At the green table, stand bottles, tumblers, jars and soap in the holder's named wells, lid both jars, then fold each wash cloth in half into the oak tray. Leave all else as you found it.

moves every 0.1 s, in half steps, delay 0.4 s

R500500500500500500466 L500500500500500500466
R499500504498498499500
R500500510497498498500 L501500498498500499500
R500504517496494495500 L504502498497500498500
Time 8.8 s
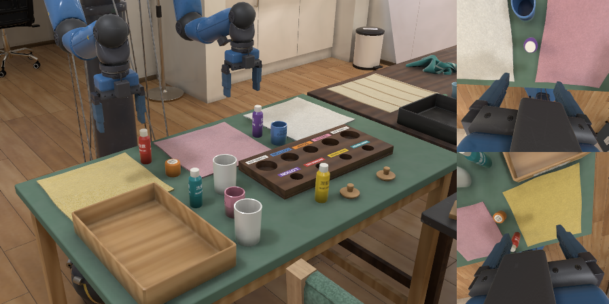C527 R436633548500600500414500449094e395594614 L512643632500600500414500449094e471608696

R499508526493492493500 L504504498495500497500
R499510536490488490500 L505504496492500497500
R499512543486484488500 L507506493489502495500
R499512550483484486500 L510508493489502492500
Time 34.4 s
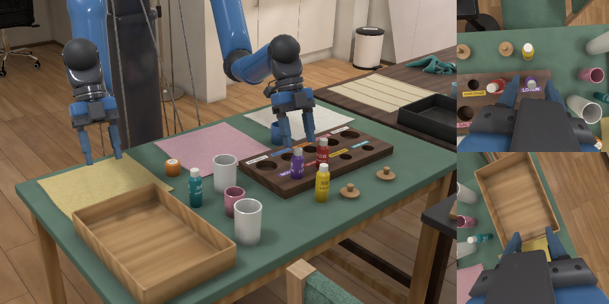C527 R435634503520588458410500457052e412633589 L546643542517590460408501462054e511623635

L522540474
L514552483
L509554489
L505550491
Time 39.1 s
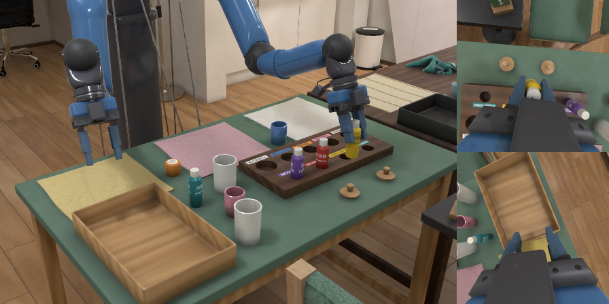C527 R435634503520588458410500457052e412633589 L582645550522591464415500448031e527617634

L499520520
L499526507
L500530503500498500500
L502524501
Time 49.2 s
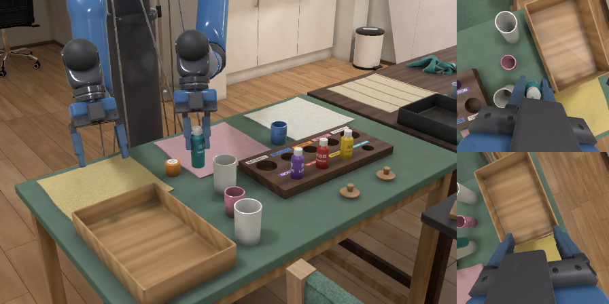C527 R435634503520588458410500457082e412633589 L485635522505590458401500489031e488613620

L572502551500488500500
L572502551500488500500
L569502551501490498500
R502498501 L569502551501490498500
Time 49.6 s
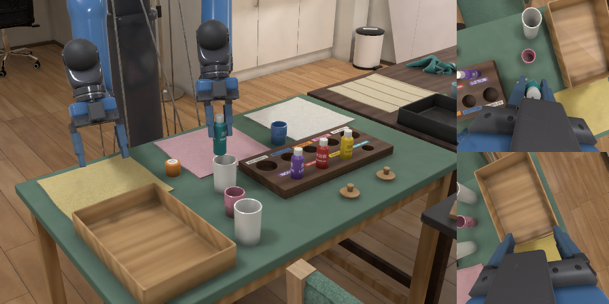C527 R435634503520588458410500457082e412633589 L499632532507591458402500482031e493618625

R508498499 L572502551500488500500
R515500497 L571502553500488500500
R529502496500498500500 L569502551500488500500
R543502492500496500500 L571500550501488498500
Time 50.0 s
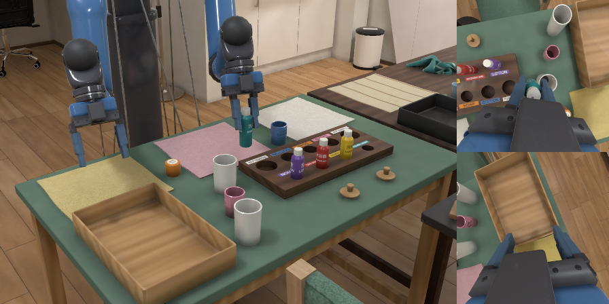C527 R435634503520588458410500457082e412633589 L515633544511591459404500474031e499623633

R557504491500494500500 L572500551501490498500
R569506490500494500500 L571502553500490500500
R579504488500494500500 L569502551500488500500
R583504486500492500500 L572502548500488500500
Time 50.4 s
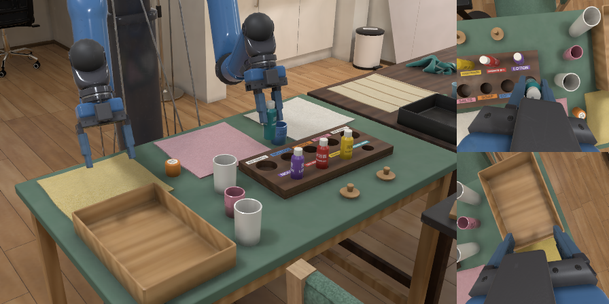C527 R439634503521588458410500456082e413632588 L529633554514590460406500466031e504627640

R583504486500492500500 L574502545502486501500
R584506488498492499500 L577504539501486498500
R584506488498492499500 L579506534501486498500
R583504486500492500500 L581508532500484500500
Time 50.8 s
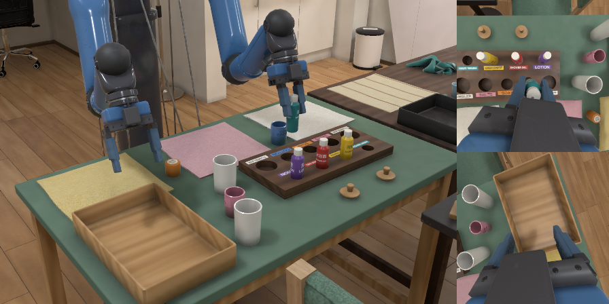C527 R456635500522589459412500452082e419631585 L547634566518590461410500457031e509629646

R583504486500492500500 L582506531500484500500
R584506488498492499500 L582508528500484500500
R584506488498494499500 L582508528498484499500
R581504488500494500500 L580508529500484497500
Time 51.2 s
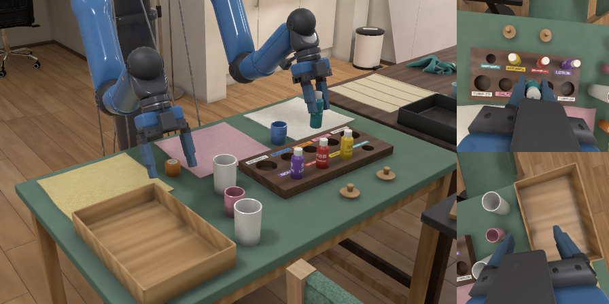C527 R475637496525588460416500446082e426627581 L564635575522591464415500448031e515629649

R577504490500492500500 L574508527501486498500
R570506489500492497500 L567508523500488500500
R553510490 L552514516500490500500
R536518492500498500500 L536518507500494500500
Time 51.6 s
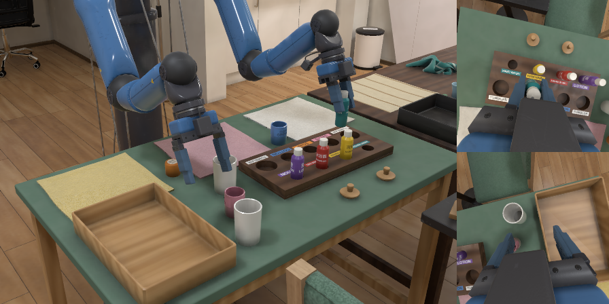C527 R494639493527588462419500442082e435622576 L583637581526591467422499438031e522628650

R519526493500498500500 L524520500500496500500
R508532494 L517524496
R504528495 L511528493
R503520497 L509532492
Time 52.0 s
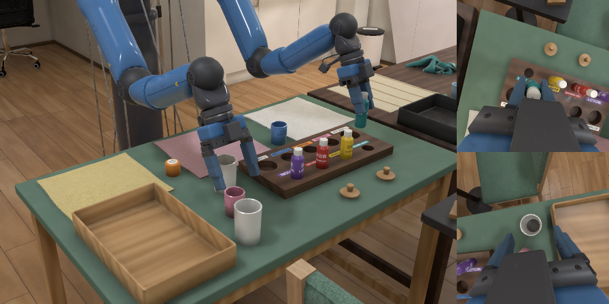C527 R508641491529589463421500439082e443616572 L596641585528591469427500431031e528626651

L509534489
L509532489
L505526491
R497500500 L502518494
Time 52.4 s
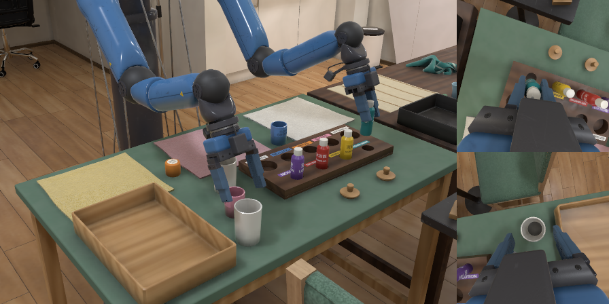C527 R510647490529589464422500438082e444615572 L600646584529591470428500430031e529625651

L503508497
hold
hold
L499498502
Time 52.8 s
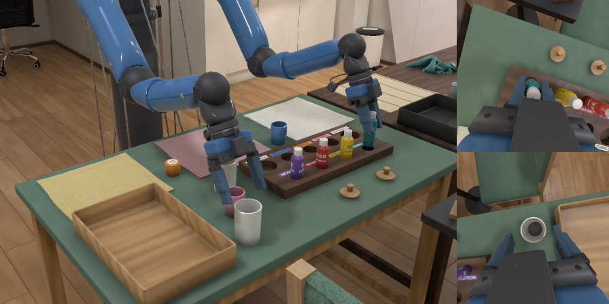C527 R510648490529588463422500438082e444615572 L602653582529591470428499430031e529625651

hold
L497502500500498497500
L497504500
L499506502
L499508502
L499510502
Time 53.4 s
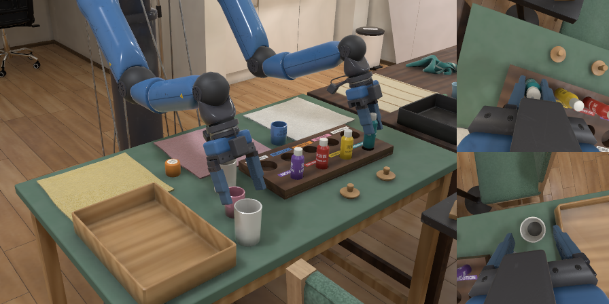C527 R510648490529588463422500438082e444615572 L602654582529591470428500430031e529625651

L500510500
L500512500
L499514502
L499514502
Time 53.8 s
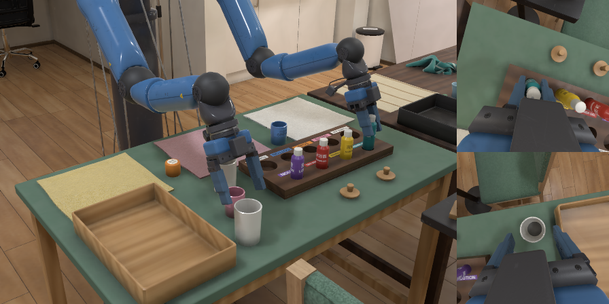C527 R510648490529588463422500438082e444615572 L602656582530590470429500430031e528626651

L500512500
L500506500
hold
hold
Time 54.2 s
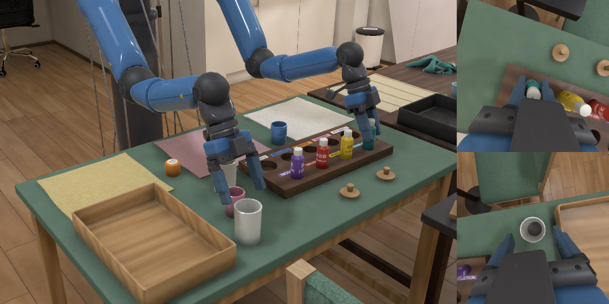C527 R510648490529588463422500438082e444615572 L602659582530590470429500430031e527626652

hold
hold
L499502502
hold
hold
L499502502500500500523
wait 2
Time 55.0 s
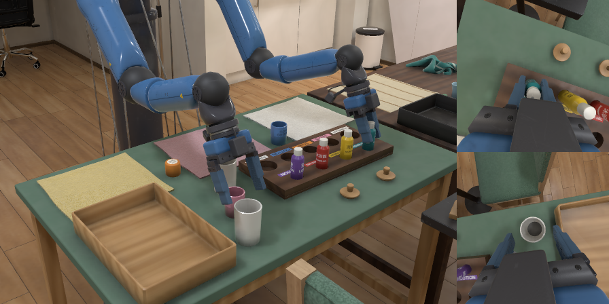C527 R510648490529588463422500438082e444615572 L602660582530590470429500430031e527626652

hold
hold
hold
hold
hold
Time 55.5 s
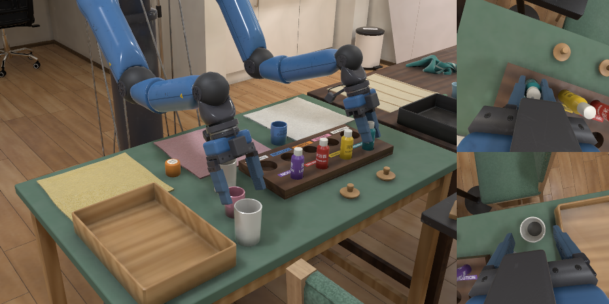C527 R510648490529588463422500438082e444615572 L602660582531590469429500430031e526627652

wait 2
R501504498 L499492502500500500528
R504512495 L496480505
R505516494 L493468508
R507518492 L491456511
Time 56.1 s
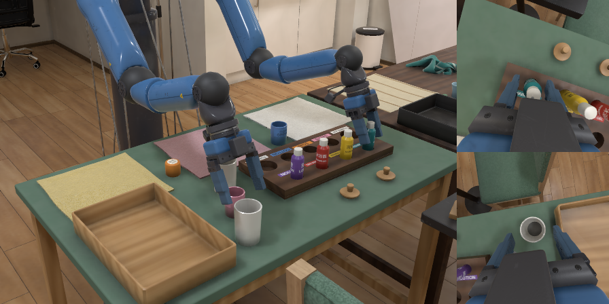C527 R510648490529588463422500438082e444615572 L601660582530590470429500430054e526627652

R507518492 L487440512500502500500
R507518492 L480434512
R507518492 L466442503500506500500
R507518492 L450456491500514500500
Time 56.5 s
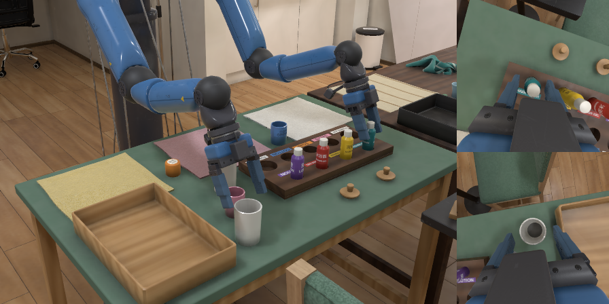C527 R510650489529589464422500438082e445614571 L601656583530590470429500430054e526627652

R505516494 L434474478500520500500
R504512495 L422490468500522500500
R503506497 L418496464500524500500
L415498464499526502500
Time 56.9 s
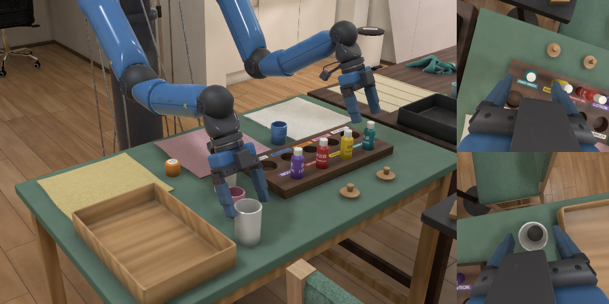C527 R512655487529588464422500438082e445613570 L596643585530590469427500431082e526627652

L415498464497526500500
L416498465497526500500
L416498465499526502500
L415498464500526500500
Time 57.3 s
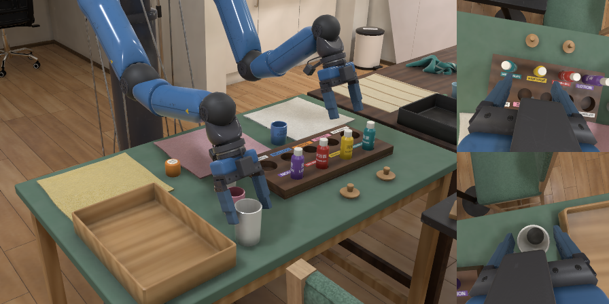C527 R513658486529588464422500438082e446612569 L579640579525590464417501445082e520629651

L415498464500526500500
L416498465499526502500
L416496465499526502500
L416496465497526500500
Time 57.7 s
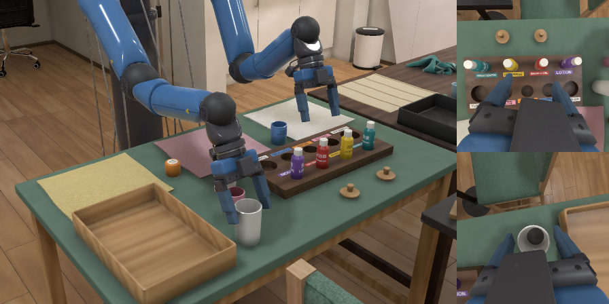C527 R513658486529588463422500438082e446612569 L561639571517590459407500462082e514630651

L416496465497526500500
L415498467499526502500
L414498466499526502500
L415498464499526502500
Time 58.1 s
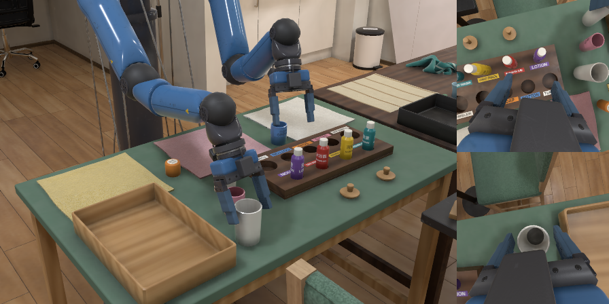C527 R513658486529588463422500438082e446612569 L542639563508589456402500481082e509631649

L416498465498524499500
L419500468498524499500
L434510470499520502500
L451524471499514502500
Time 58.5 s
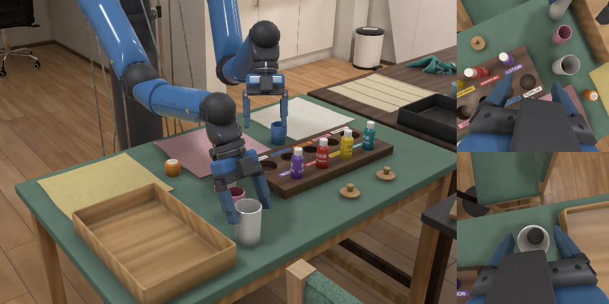C527 R513658486529588463422500438082e446612569 L523639555499589454400500501082e504630646

R500500500 L468538473
L480546475
L485546477
L491540479
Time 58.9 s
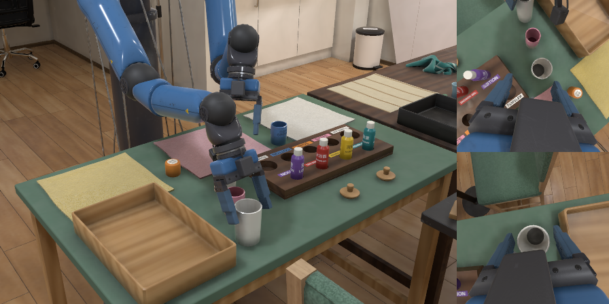C527 R513658486529588463422500438082e446612569 L506640548492589454402500519082e500629642

L494534482
L496532483
L496526486
L498518490
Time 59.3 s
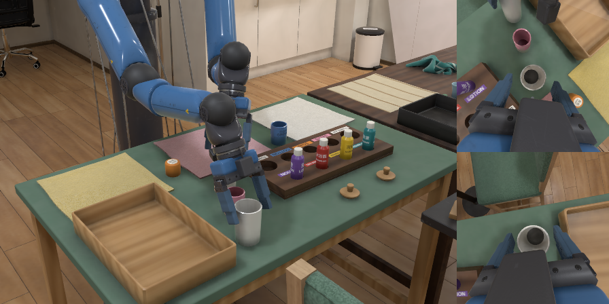C527 R513658486529588463422500438082e446612569 L500649542490589455402500521082e498629642

L498510496
L500502500
hold
hold
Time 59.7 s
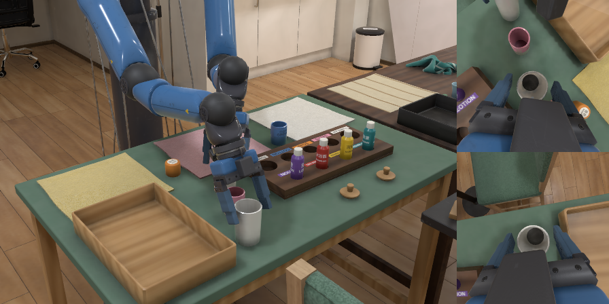C527 R513658486529588463422500438082e446612569 L499656538490588454402500521082e498628641

R500500500500500500494 L500500500500500500494
hold
L500498500
R500498500500500500494
L499498502500500500494
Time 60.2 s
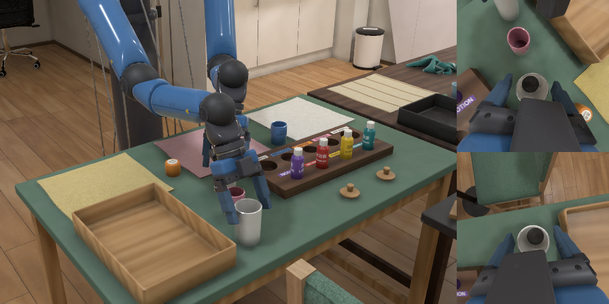C527 R513658486529588463422500438082e446612569 L499658537490588454402500521082e498628641

R499498502500500500494
L500500500500500500494
R500500500500500500494
L500500500500500500494
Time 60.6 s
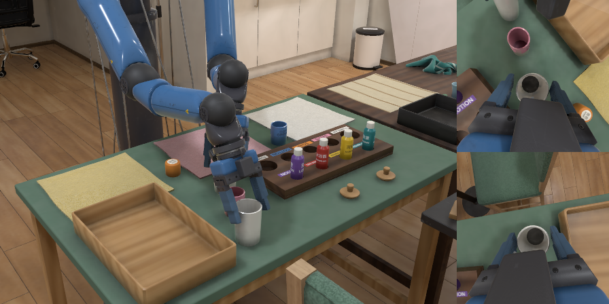C527 R513658485529588463422500438070e446612569 L499658537490588454402500521076e498628641

R500500500500500500494
L500500500500500500494
R500500500500500500494
hold
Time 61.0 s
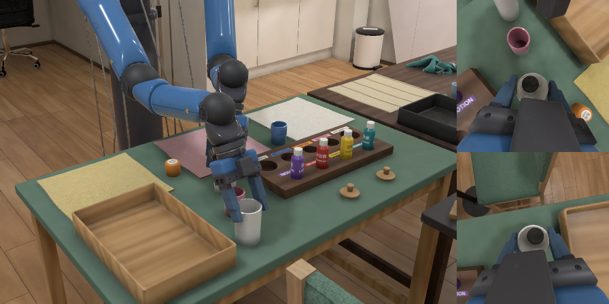C527 R513658486529588464422500438060e446612569 L499658537490588454402500521064e498628641

hold
L502492501
L503482505
L508468509
L512456513
R500492500 L520448517
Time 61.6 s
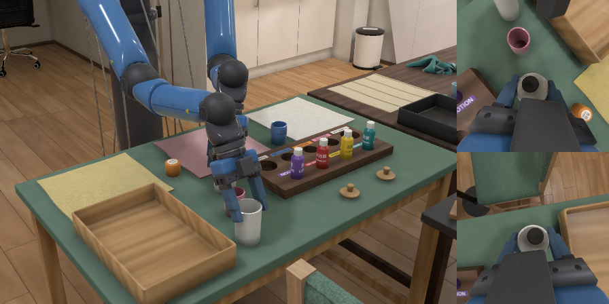C527 R513658486529588463422500438059e446612569 L499658537490588454402500521059e498628641

R499480502 L529448522500496500500
R499464502 L542460534500490500500
R499450504 L557476544500484500500
R499434504 L568490550500480500500
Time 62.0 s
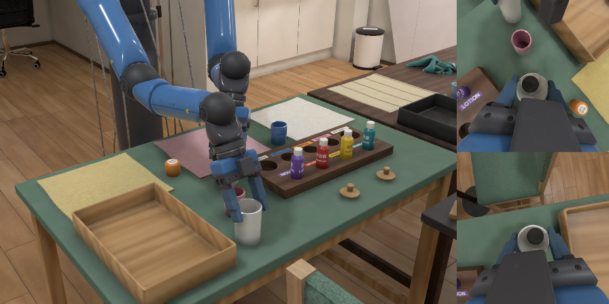C527 R513658486529588464422500438059e446612569 L500651539490588454402500521059e498628640

R499426510 L571496550500478500500
R499434523500496500500 L573498550500476500500
R500450540500494500500 L572498551501476498500
R505472562500490500500 L572498551501476498500
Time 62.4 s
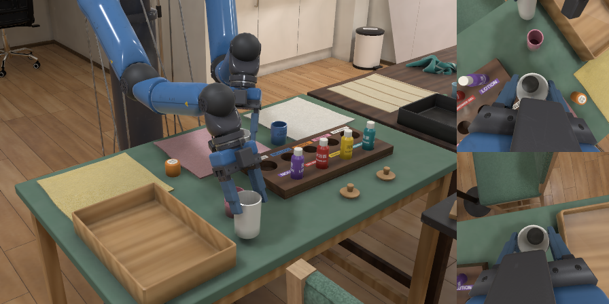C527 R513651486529589464422500438059e446612569 L510643546493588453401500514059e501629643

R506488579500486500500 L572498551500478500500
R507498587500486500500 L574498552500478500500
R507502590500486500500 L574498552500476500500
R507504590500484500500 L572498551500476500500
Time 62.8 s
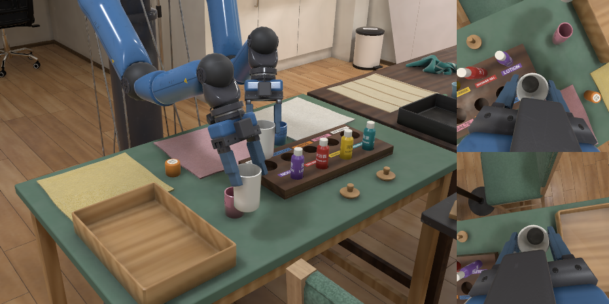C527 R513637491530588464423500436059e447612570 L526642557501588453400500497059e504632650

R507504590500484500500 L569498551501478498500
R509504592500486500500 L571498553501478498500
R509504592500486500500 L572498551500476500500
R515506590502484501500 L574498552500476500500
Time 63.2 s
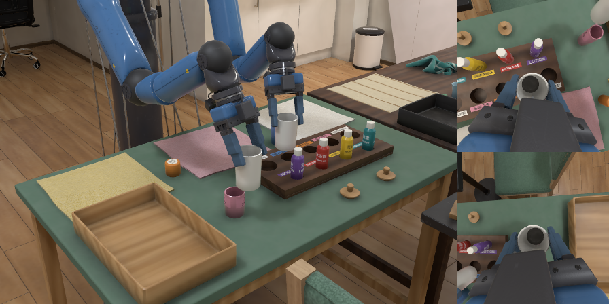C527 R514635509534588467430500428059e445620580 L543642569509588454402499479059e507633656

R525510585502484501500 L574498552501478498500
R533514581500486500500 L572498551501478498500
R539516578500486500500 L572498551500476500500
R537516571503488500500 L571498553500476500500
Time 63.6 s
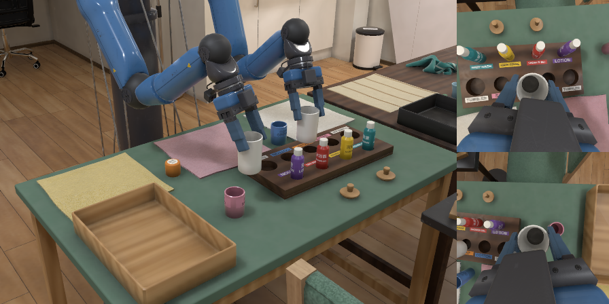C527 R516636529537588471439500421059e441626590 L559642580517588457407499462059e510634660

R530514560501490498500 L568496550500478500500
R522516542500492500500 L559498542500480497500
R513518525500494500500 L548502536501484498500
R505524512 L533508526500490500500
